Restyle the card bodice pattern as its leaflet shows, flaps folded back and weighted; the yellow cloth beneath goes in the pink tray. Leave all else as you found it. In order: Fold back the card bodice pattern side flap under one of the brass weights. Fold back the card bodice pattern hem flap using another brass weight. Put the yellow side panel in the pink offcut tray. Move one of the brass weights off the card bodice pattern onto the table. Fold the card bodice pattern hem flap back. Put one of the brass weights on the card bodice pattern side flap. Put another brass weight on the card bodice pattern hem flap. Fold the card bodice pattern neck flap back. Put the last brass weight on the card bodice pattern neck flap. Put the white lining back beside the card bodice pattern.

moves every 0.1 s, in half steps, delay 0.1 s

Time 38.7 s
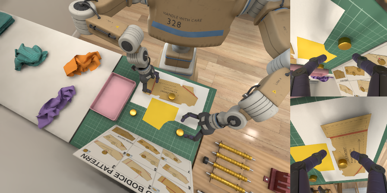C569 R495666330522597488559497580052t500465646i500534646e435587369 L535668271441580495512502401056t500538646i500465646e613606317

R440508529508512509500e476494521 L498506487497498502500
R460508520504510507500e488486515 L498502494497498502500
R481504511e497490507 L500500500
R495500506 L501498502498500501500
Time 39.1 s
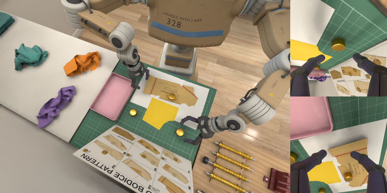C569 R483668335516598491566496575052t500465646i500534646e431585373 L534670269439579492513500401061t500540646i500462646e612607317

hold
L502498503
hold
hold
hold
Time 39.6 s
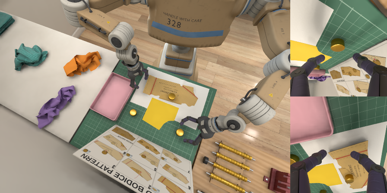C569 R483669335515598491566496575052t500465646i500534646e431585373 L535670268439579492513500401061t500540646i500462646e612607317

L502496503
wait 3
Rt500504501i500499501
Rt500519504i500493505
Rt500541501i500487508
Rt500558491i500480508
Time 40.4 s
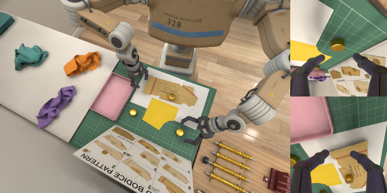C569 R483669335515598491566496575030t500483650i500530651e431585373 L535670268439579492513500401061t500540646i500462646e613607317

Rt500556481i500482504
Rt500537482i500487501
Rt500522486i500488500
Rt500510493i500492500
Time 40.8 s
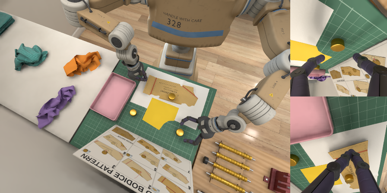C569 R483669335515598491566496575000t500522643i500531657e431585373 L535670268439579492513500401061t500540646i500462646e613607317

Rt500505495i500477491
Rt500490501i500475475
Rt500481501i500477458
Rt500481501i500486456
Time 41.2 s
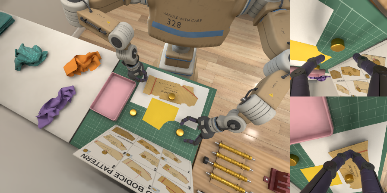C569 R483669335515598491566496575000t500519643i500526650e431585373 L535670268439579492513500401061t500540646i500462646e613607317

Rt500480504i500484465
Ri500499486
Ri500502497
Rt500500501i500501497
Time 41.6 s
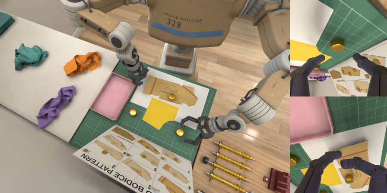C569 R483669335515598491566496575000t500498645i500512612e431585373 L535670268439579492513500401061t500540646i500462646e613607317

L495508503t500495500i500505500
L485530503
L481542503t500495500i500505500
L488540503t500495500i500505500
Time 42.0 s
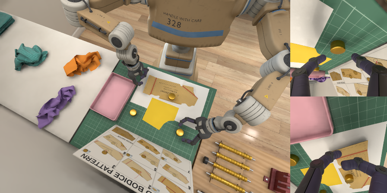C569 R483669335515598491566497575000t500499646i500512609e431585373 L532674268439579492512500401054t500536646i500465647e610609317

Rt500501500i500499499 L497526502t500495500i500505500
L502514503t500495500i500505500
Lt500495500i500505500
Lt500495500i500505500
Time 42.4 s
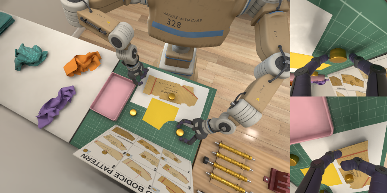C569 R483669335515598491566496575000t500500646i500512608e431585373 L531679268439579492513500401041t500529646i500471647e608612317

Lt500495500i500505500
Lt500495500i500505500
Lt500495500i500501500
Lt500499499i500502499
Lt500491497i500514496
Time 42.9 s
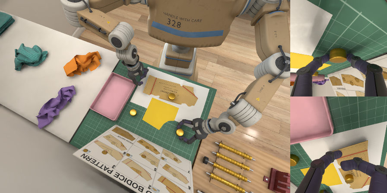C569 R483669335515598491566496575000t500500646i500512608e431585373 L531679268439579492513500401034t500524647i500474647e608612317

Lt500484493i500526490
L500486507t500478491i500533486
L501466512
L498446526
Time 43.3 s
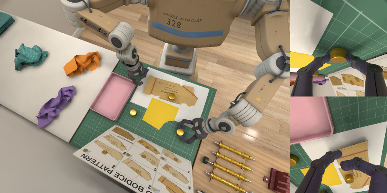C569 R483669335515598491566496575000t500500646i500512608e431585373 L531677269439579492513500401028t500522645i500477646e609611317

L495438547502500499500i500530487
L488444571503500501500
L484468591
L483490603503500501500
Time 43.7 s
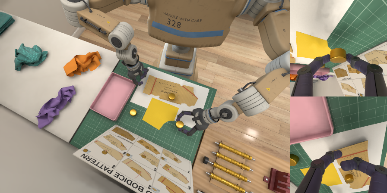C569 R483669335515598491566496575000t500500646i500512608e431585373 L529667282439579492513500401028t500522645i500477646e618609317

L481496604
L480498606503500501500e508512502
L480496603503500501500e498510501
L480496606e493506500
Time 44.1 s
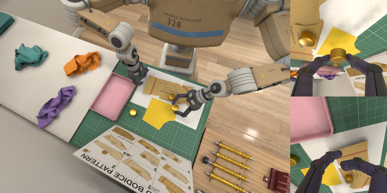C569 R483669335515598491566496575000t500500646i500512608e431585373 L525667300439579492514501401028t500522645i500477646e621612317

L481496607503500501500
R501506502 L482498602503500501500
R503520501 L481502600
R504532502 L484516586503502501500
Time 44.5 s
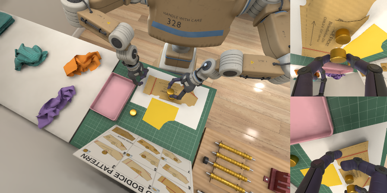C569 R483671335515598491566496575000t500500646i500512608e431587372 L521667324439579493515502401028t500522645i500477646e615613317

R503534501500500500500 L489534566
R504532499 L495544542503500501500
R504526499 L499538523503500501500
R506518501 L502526511
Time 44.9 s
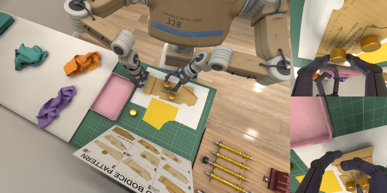C569 R484677335516598492566496575000t500500646i500511608e432590371 L519675333439579494514504401028t500522645i500477646e612618318

R504508502 L502510503
hold
hold
hold
R501496502
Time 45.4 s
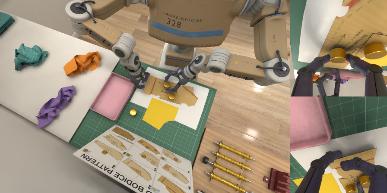C569 R484679335516598491566496575000t500500646i500511608e432592370 L519677334439579495514504401028t500522645i500477646e612622319

hold
R501496502 L500496500
hold
R501496502
L503496501
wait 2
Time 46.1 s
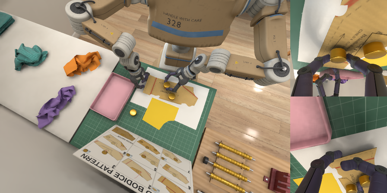C569 R484679335515598491566496575000t500500646i500511608e432592370 L519677334439579495514504401028t500522645i500477646e612622319

R504498499 L501498502
R506500498 L501500502
hold
R503500501 L501498502
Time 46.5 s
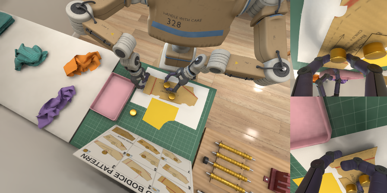C569 R485679334515598491566496575000t500500646i500511608e433592370 L519678334439579495514504401028t500522645i500477646e612622319

hold
L502498503
hold
hold
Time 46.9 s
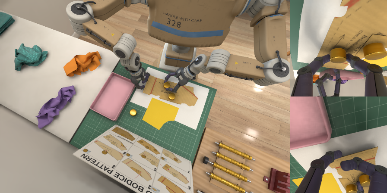C569 R485680334515598491566496575000t500500646i500511608e433592370 L519678334439579495514504401028t500522645i500477646e612622319

L501500502
L501502502
hold
L501498502
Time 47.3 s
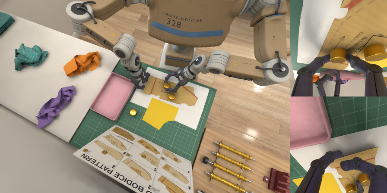C569 R485680334515598491566496575000t500500646i500511608e433592370 L519679334439579495514504401028t500522645i500477646e612623319

hold
hold
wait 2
L501498502
hold
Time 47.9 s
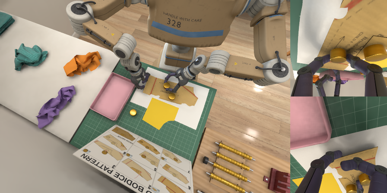C569 R485680334515598491566496575000t500500646i500511608e433592370 L518679334439579495514504401028t500522645i500477646e612623319

hold
hold
R504498502
R506496501
R507490500
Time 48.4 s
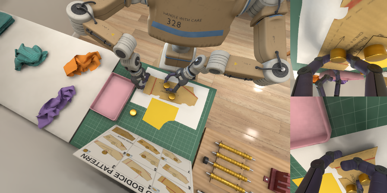C569 R485680334515598491566496575000t500500646i500511608e433593369 L518679334439579495514504401028t500522645i500477646e612623319

R509480499
R515474497 L502498503
R519472497498500497500t500500501
R527472494496500491500
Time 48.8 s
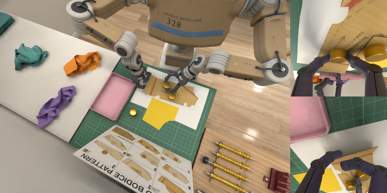C569 R487675333516598491566496575000t500499646i500511608e434590369 L519679334439579495514504401028t500522645i500477646e612623319

R530474491494500487500t500501500
R534482489492500484500
R537490490490500482500
R537502490490500482500
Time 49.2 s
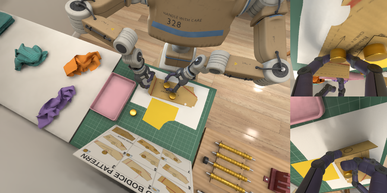C569 R494672331526595486566493575000t500500646i500511608e433591370 L519679334439579495514504401028t500522645i500477646e612623319

R537510490490500482500e494520502 L501498502
R530516491491500487500e494526499
R525518495493500490500t500501500e495530496
R513512498496500493500e494520499
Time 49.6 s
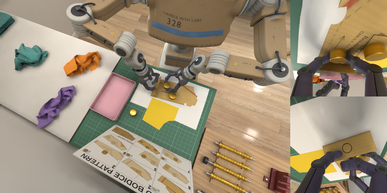C569 R500675329535592481565491576000t500500646i500511608e432595370 L519679334439579495514504401028t500522645i500477646e612623319

R506504501
hold
hold
hold
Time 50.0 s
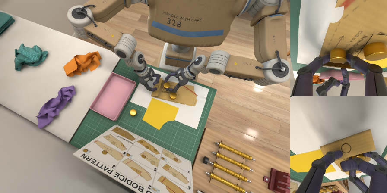C569 R502676328537591480565491576000t500501646i500511608e431597370 L519679334439579495514504401028t500522645i500477646e612623319

Rt500499500
hold
R501498502
hold
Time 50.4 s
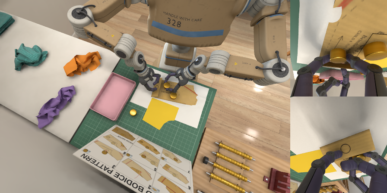C569 R501676328537591480565491576000t500500646i500511608e431597370 L519679334439579495514504401028t500522645i500477646e612623319

L501498502
R501498502
hold
hold
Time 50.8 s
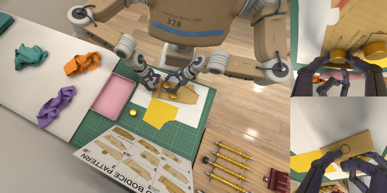C569 R501676328537591480565491576000t500500646i500511608e431597370 L519679334439579495514504401028t500522645i500477646e612623319

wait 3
R501498502t500499500
hold
R504504502
R507508500 L501496502500498500500
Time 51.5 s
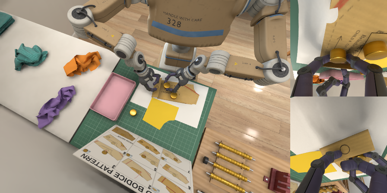C569 R501676328537591480565491576000t500500646i500511608e431597370 L519679334439579495514504401028t500522645i500477646e612623319

R507510500 L498490501500494500500
R507510500 L495482503497490499500
L488482503497480499500
R502502503 L479486505496472498500
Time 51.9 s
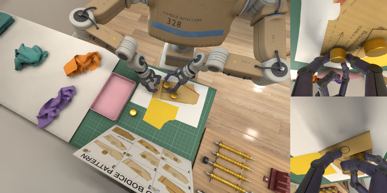C569 R503679328537591480565491576000t500500646i500511608e432599369 L517677334440579489522503403028t500522645i500477646e608621319

Rt500500501 L475490505496468498500
L471492507494468499500e419466509
L470496513496476501500e427460511
R499494503 L468498517497488499500e440472514
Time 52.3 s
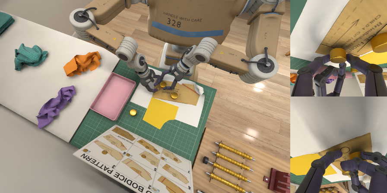C569 R503679328537591480565491576000t500501646i500511608e432599369 L511676335444579475542500409028t500522645i500477646e593615321

R487480509t500499500 L474500518
R471464517 L485504513500498500500
R455446516 L492502503
R446440510 L496500491
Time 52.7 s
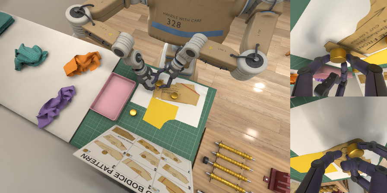C569 R497673331537591479565491576000t500500646i500511608e427596374 L507678337445579473544500410028t500522645i500477646e587614323

R445438501 L498498479
R453446495 L498496479
R473466496e492476517 L499496481
Re498490504 L499496484
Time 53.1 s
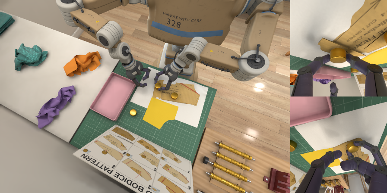C569 R487663330537591479565491576000t500500646i500511608e422590381 L506678332445579473544500410028t500522645i500477646e589615322

R503496501 L499500488
L501502494
L503502501
hold
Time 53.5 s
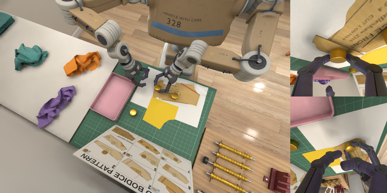C569 R487663330537591480565491576000t500500646i500511608e422590381 L506679330445579473544500410028t500522645i500477646e590615322

hold
hold
hold
hold
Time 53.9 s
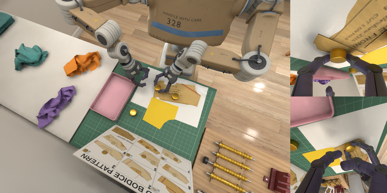C569 R487663330537591480565491576000t500500646i500511608e422590381 L506679330445579473544500410028t500522645i500477646e590615322

R503496501
hold
hold
hold
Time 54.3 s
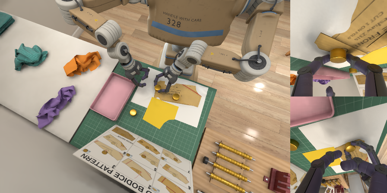C569 R487663330537591480565491576000t500500646i500511608e422590381 L506679330445579473544500410028t500522645i500477646e590615322

hold
hold
hold
hold
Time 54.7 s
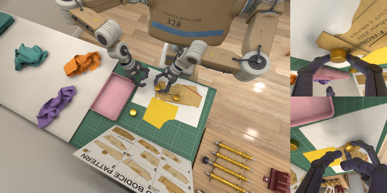C569 R487663330537591480565491576000t500500646i500511608e422590381 L506679330445579473544500410028t500522645i500477646e590615322

hold
hold
Lt500481493i500531486
hold
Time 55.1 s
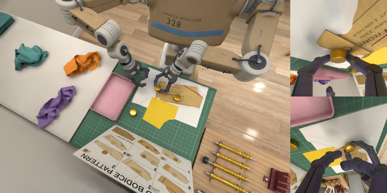C569 R487663330537591480565491576000t500500646i500511608e422590381 L506679330445579473544500410028t500522645i500477646e590615322

hold
hold
hold
hold
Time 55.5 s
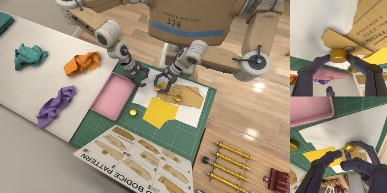C569 R487663330537591480565491576000t500500646i500511608e422590381 L506679330445579473544500410028t500522645i500477646e590615322

hold
hold
hold
hold
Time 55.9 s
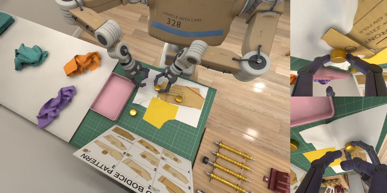C569 R487663330537591480565491576000t500500646i500511608e422590381 L506679330445579473544500410028t500522645i500477646e590615322

hold
hold
hold
hold
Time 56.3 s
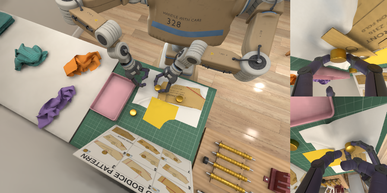C569 R487663330537591480565491576000t500500646i500511608e422590381 L506679330445579473544500410028t500522645i500477646e590615322

hold
hold
hold
hold
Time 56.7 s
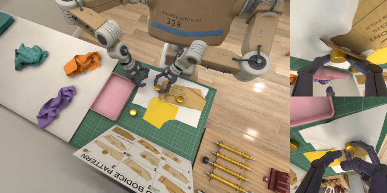C569 R487663330537591480565491576000t500500646i500511608e422590381 L506679330445579473544500410028t500522645i500477646e590615322

hold
hold
hold
hold
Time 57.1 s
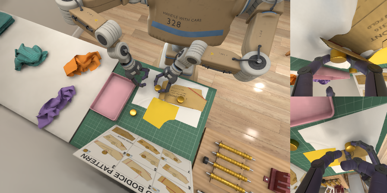C569 R487663330537591480565491576000t500500646i500511608e422590381 L506679330445579473544500410028t500522645i500477646e590615322

hold
hold
hold
hold
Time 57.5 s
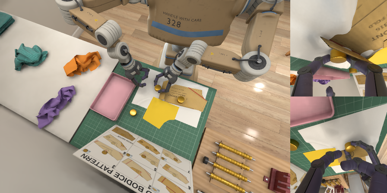C569 R487663330537591480565491576000t500500646i500511608e422590381 L506679330445579473544500410028t500522645i500477646e590615322

hold
hold
hold
hold
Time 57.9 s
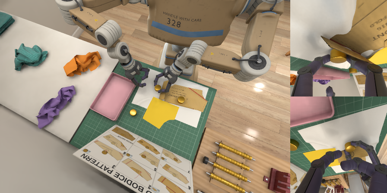C569 R487663330537591480565491576000t500500646i500511608e422590381 L506679330445579473544500410028t500522645i500477646e590615322

hold
hold
hold
hold
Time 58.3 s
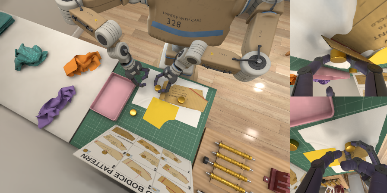C569 R487663330537591480565491576000t500500646i500511608e422590381 L506679330445579473544500410028t500522645i500477646e590615322

hold
hold
hold
hold
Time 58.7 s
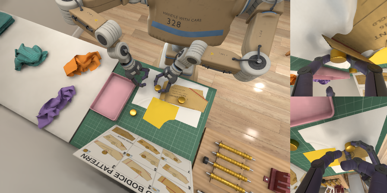C569 R487663330537591480565491576000t500500646i500511608e422590381 L506679330445579473544500410028t500522645i500477646e590615322

hold
hold
hold
hold
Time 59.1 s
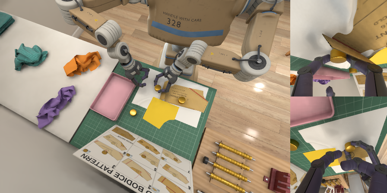C569 R487663330537591480565491576000t500500646i500511608e422590381 L506679330445579473544500410028t500522645i500477646e590615322

hold
hold
hold
hold
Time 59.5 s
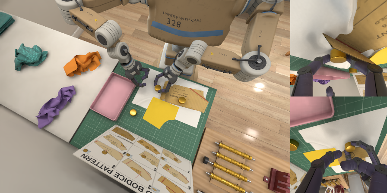C569 R487663330537591480565491576000t500500646i500511608e422590381 L506679330445579473544500410028t500522645i500477646e590615322

hold
hold
hold
hold
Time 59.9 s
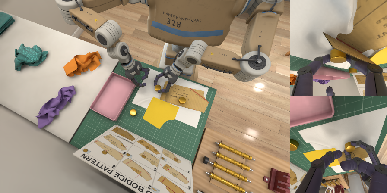C569 R487663330537591480565491576000t500500646i500511608e422590381 L506679330445579473544500410028t500522645i500477646e590615322

hold
hold
hold
hold
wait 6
